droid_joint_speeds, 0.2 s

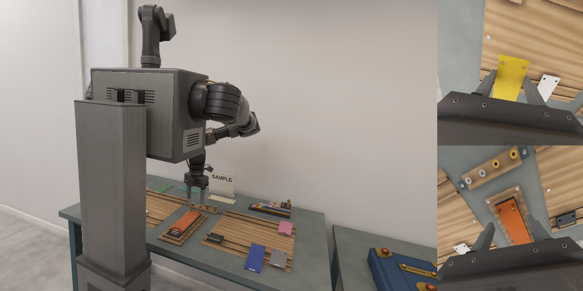R joints 77 -1 -118 117 -70 -24 34, 306 -45 959, 0 0 -100, -12 -99 0, 68. L joints 67 57 -123 135 -55 -45 -19, 229 338 937, 0 -1 -100, 6 -100 1, 57. Torso joints 934. Base. Camera -576 -549 1437, 89 41 -21, 43 -90 7

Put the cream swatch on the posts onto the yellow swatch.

[0.24, 0.31, 0.28, -0.32, 0.00, 0.44, 0.41, 0.33, 0.28, -1.00, -0.09, 0.13, -0.52, 0.10, 1.40, 0.57, 0.002, 0.000, 0.000, 0.00]
